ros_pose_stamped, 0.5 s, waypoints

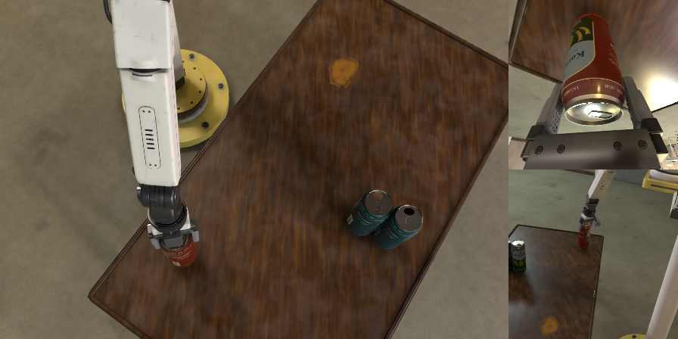R 505 -356 564, 18 -11 -98, 53 85 0, 66. Camera 739 -421 1539, -23 27 -94, 69 73 4
pose: {position: {x: 0.5047, y: -0.3557, z: 0.5638}, orientation: {x: 0.274, y: 0.956, z: -0.028, w: 0.101}}
gripper: {position: 0.0656}

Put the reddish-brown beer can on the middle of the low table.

pose: {position: {x: 0.5690, y: -0.1678, z: 0.5856}, orientation: {x: 0.274, y: 0.956, z: -0.028, w: 0.101}}
gripper: {position: 0.0555}
